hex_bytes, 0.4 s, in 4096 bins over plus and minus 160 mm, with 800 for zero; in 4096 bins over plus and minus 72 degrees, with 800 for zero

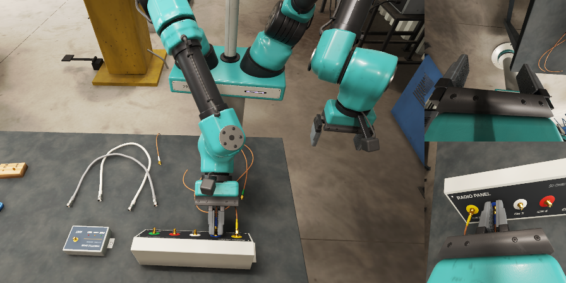R 2 567 257, -3 57 -82, -100 -2 2, 7. L 299 484 444, 0 100 0, -99 0 14, 94. Camera 633, -1 74 67, 100 1 0

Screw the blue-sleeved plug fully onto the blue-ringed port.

8017FC8008007F9D10FFF7FE7FD8008008007FF000
